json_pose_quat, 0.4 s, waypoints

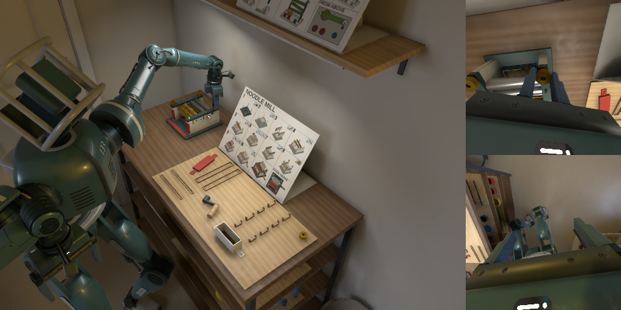R 281 -266 1114, -1 0 -100, -26 -97 0, 110. L 138 763 912, -1 -1 -100, 64 -77 0, 27. Base. Camera 785 -533 1854, -30 69 -65, 92 39 0
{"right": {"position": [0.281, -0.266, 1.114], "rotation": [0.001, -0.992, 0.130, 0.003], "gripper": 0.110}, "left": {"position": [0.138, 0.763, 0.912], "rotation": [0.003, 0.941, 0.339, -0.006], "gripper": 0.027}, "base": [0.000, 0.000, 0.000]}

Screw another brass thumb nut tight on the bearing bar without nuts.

{"left": {"position": [0.139, 0.763, 0.912], "rotation": [0.001, 0.999, -0.035, 0.000], "gripper": 0.016}}
